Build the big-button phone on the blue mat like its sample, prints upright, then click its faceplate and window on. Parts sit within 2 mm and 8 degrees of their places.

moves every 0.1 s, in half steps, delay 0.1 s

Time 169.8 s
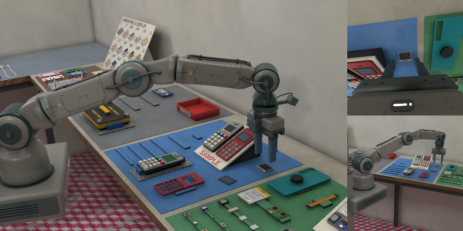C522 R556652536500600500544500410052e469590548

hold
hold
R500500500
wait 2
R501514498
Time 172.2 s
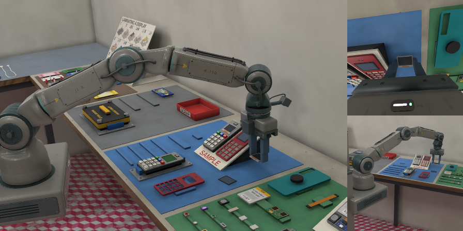C522 R547648537501600500544500410041e460571552

R394492521
R394496521498498500500
R393500519
R394500521
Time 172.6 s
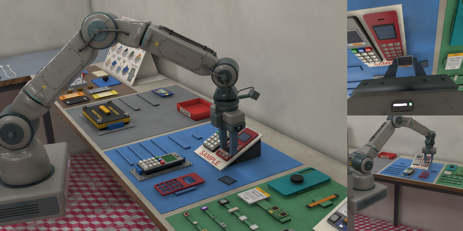C522 R528646541501600500544499410041e447555556

R393500519
R395500519500498502500
R406502518
R416504518
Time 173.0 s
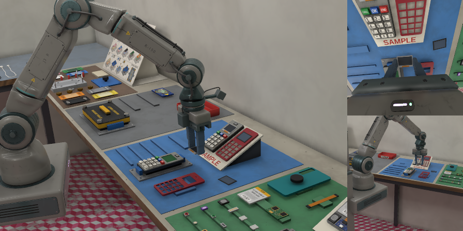C522 R505647546501600499545499411041e431541558

R431510514
R447512510
R469514506
R484514502
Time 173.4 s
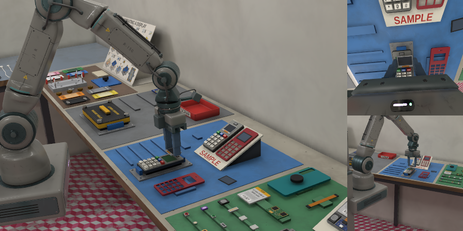C522 R489648549501600499546499411041e420536558

hold
hold
R500500500
hold
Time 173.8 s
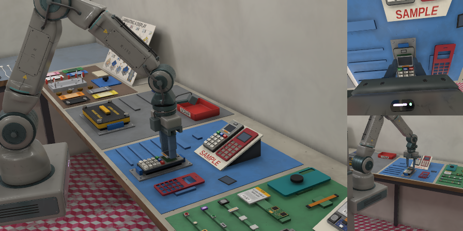C522 R487650549501600500546499411041e420535558

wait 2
R500506502
R499514502
R498514500
R500508500
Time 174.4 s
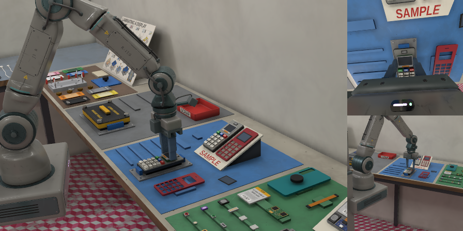C522 R487653549501600499546499411041e421536558

R500504500
R500506500
hold
hold
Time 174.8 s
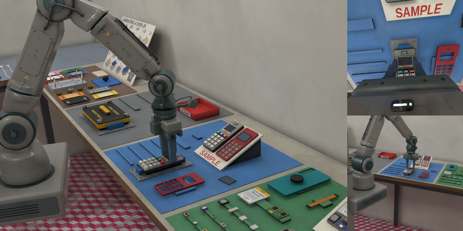C522 R487653549501600500546499411041e422536558

R500502500500500500505
hold
hold
hold
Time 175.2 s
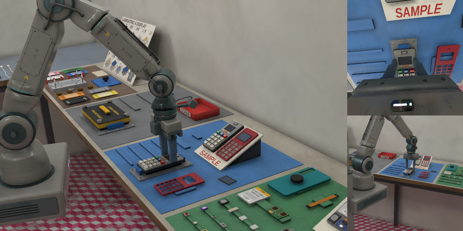C522 R487653549501600500546500411046e422536558

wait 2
R493488496
R483476492500500500487
R460476481
R443486471500500500488
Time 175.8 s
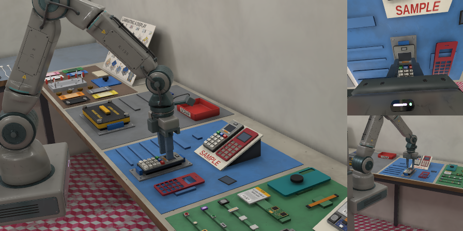C522 R483650547501600500546500411033e417534557

R441494470
R452500475
R469506483
R483508490
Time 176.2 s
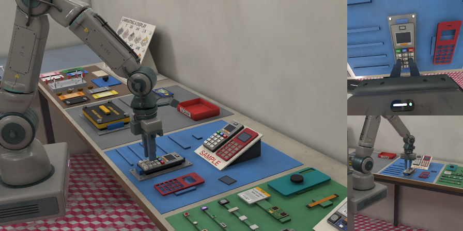C522 R473649542501600500546499411021e410531554

R493506496
hold
hold
R500504500
R500506502
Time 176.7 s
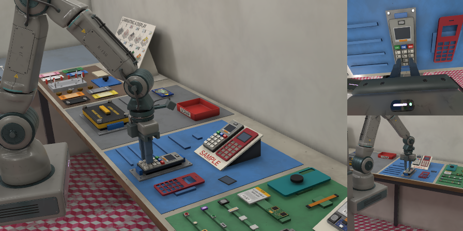C522 R471650542501600500546499411021e410531554

R500506502
R498506500
hold
hold
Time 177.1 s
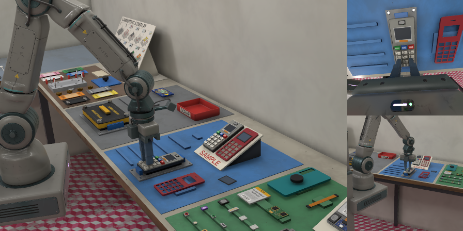C522 R471652542501600500546500411021e410531554

hold
R502500500500500500496
hold
R500500500500500500496
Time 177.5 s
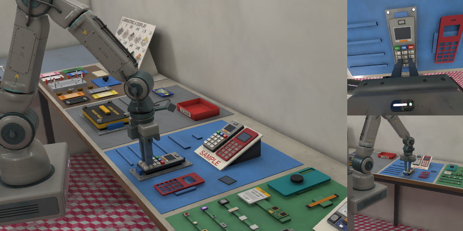C522 R471652542501600500546500411017e410531554

hold
hold
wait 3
R500492500
R503486497
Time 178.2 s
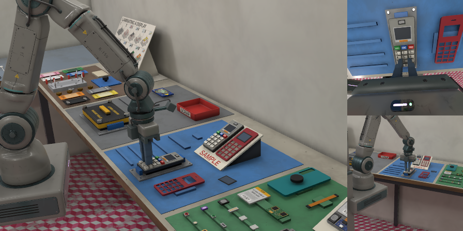C522 R471652542501600500546500411013e410531554

R518488481
R536492462500500500517
R555496442e548518494
R565498430500500500525
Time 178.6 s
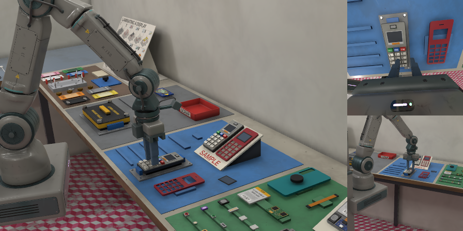C522 R477649536501600500546500411030e412532553

R566504429
R558508436500500500517
R545514451
R534520464
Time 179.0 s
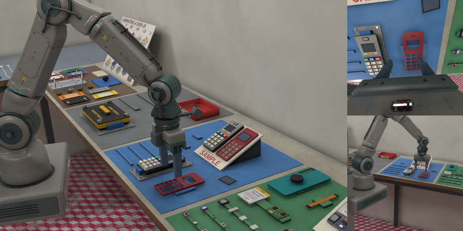C522 R491651521500600500546500411070e427539549

R519520479
R508516492
R501508498
R500504500
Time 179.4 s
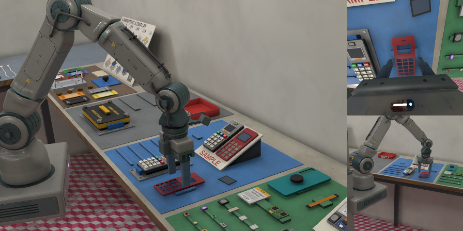C522 R494654518500600500546500411070e431542547

hold
hold
hold
R500510500
R498518500
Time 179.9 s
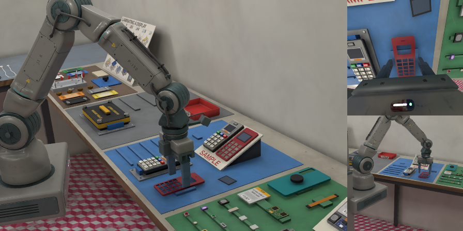C522 R494654518500600500546500411070e431542547

R498518500
R500512500
hold
hold
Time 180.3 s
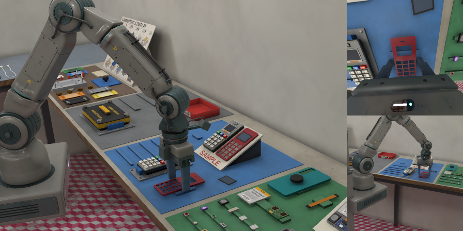C522 R494658518500600500546500411070e433543547

R500500500500500500486
hold
hold
hold
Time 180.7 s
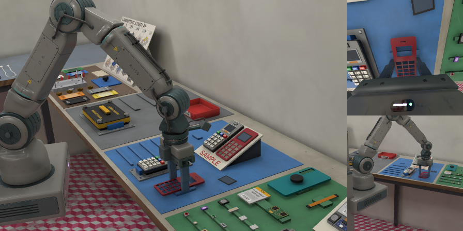C522 R494658518500600500546500411059e433543547

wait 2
R497482505
R491464515
R478456545
R467464574
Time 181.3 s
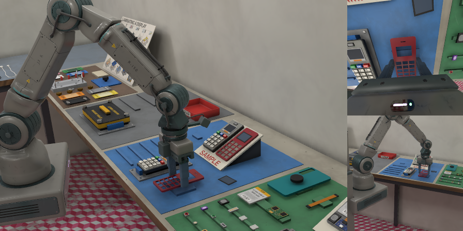C522 R493654519501600500546500411059e430541548

R461478589
R460492587
R466502575
R474504558
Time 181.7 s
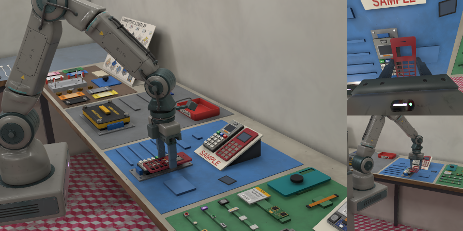C522 R485649536501600500546499411059e420535554

R483506537
R489506521
R495504512
hold
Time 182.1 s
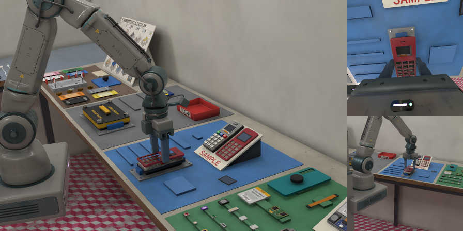C522 R481650546500600500546500411059e416534557

hold
hold
hold
R501508498
R501514498
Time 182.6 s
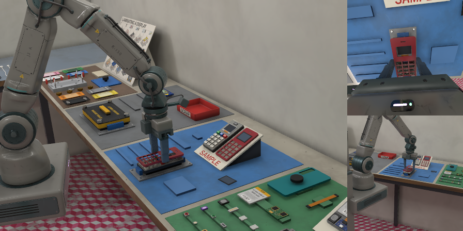C522 R481651546501600500546500411059e416533557

R500512500
R500506500
R500504500
R500506500
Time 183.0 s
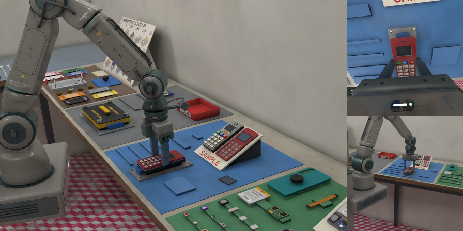C522 R481653546500600500546500411059e418534557

hold
hold
hold
R500502500500500500510
R500502500500500500505
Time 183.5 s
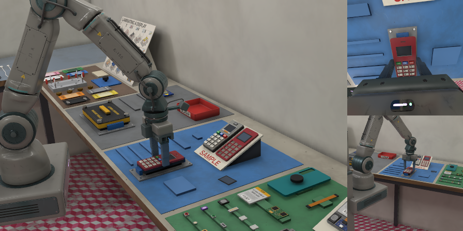C522 R481654546500600500546500411059e418534557

hold
hold
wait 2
R502488501
R505480503
